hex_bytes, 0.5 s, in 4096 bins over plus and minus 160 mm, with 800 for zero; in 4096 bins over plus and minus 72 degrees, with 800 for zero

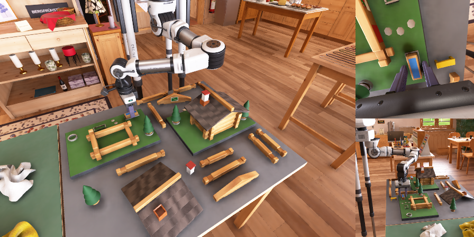R -222 531 626, 0 100 1, -49 0 87, 35. Base. Camera 1372, 0 67 74, 100 0 0

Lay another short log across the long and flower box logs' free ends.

6F45FB4DE8007FF80CBA2800800800
